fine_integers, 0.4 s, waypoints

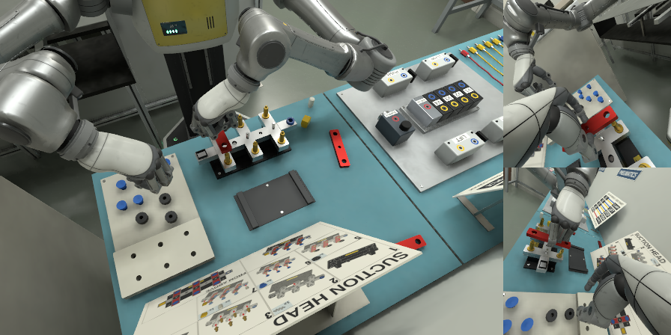R 607 -146 153, 0 0 -100, 34 94 0, 18, tips 15 27 134, 17 75 135, 7 47 80, -11 44 71. L 500 3 125, 1 0 -100, -19 98 0, 10, tips 17 -32 122, 18 -69 123, 7 -48 68, -11 -46 60. Base. Camera 911 -21 642, -50 13 -86, 25 97 0
60679,-14637,15282,5416,30924,-19,1816,1465,2658,13379,1663,7525,13507,667,4664,7971,-1063,4375,7125,49961,300,12530,-2954,31183,28,1042,1662,-3183,12193,1840,-6854,12290,685,-4835,6773,-1080,-4616,6046,0,0,0

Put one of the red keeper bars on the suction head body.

60707,-14566,15274,5415,30921,-35,1838,1431,2675,13376,1652,7479,13500,661,4682,8002,-1062,4310,7050,49712,186,11126,-2859,31214,-38,0,1761,-4262,11868,2014,-5781,11857,684,-4837,6764,-1078,-4588,6008,-3,1,-1
